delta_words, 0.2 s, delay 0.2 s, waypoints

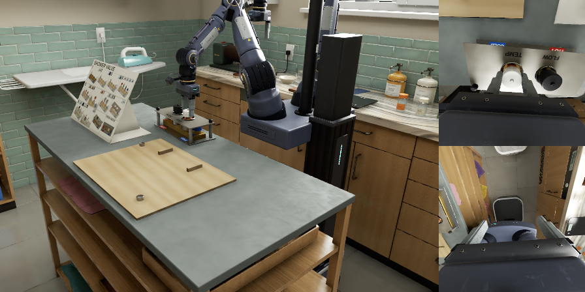R 190 197 1864, 0 100 0, 76 0 65, 110. L -124 459 1475, 0 100 0, -59 0 81, 41. Base. Camera 563, 0 38 92, 100 -1 0

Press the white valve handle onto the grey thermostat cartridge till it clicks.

R left 1 tipaway 0 L down 2 tipaway 0 close 10 B501500500
